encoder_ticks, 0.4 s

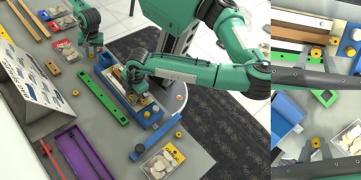R joints 80 38 -88 119 81 -90 -147, 471 -119 52, -1 0 -100, 75 -66 -1, 23. L joints 103 45 -109 114 95 -77 60, 524 195 93, -1 0 -100, 12 99 0, 36. Torso joints 536. Base. Camera 966 497 854, -50 -33 -80, -68 72 13
2958,2483,1043,3407,2971,1028,372,23,3222,2557,804,3341,3128,1166,2726,36,536,0,0,2048

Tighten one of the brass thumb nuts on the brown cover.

2959,2484,1044,3408,2972,1027,372,0,3240,2555,783,3343,3135,1180,3330,36,535,0,0,2048
